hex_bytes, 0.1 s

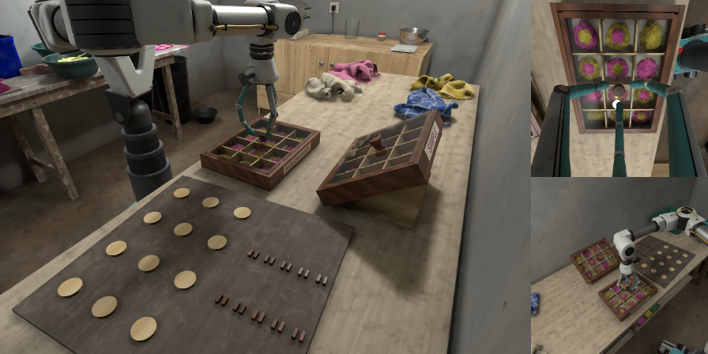R -14 392 811, -1 100 2, -47 -2 88, 46, tips 0 -29 200, 25 15 199, -25 14 199. Base. Camera 472, -1 56 83, 100 1 0

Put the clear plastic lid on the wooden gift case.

805806724800800800BCD800800800800800800800800800800800800
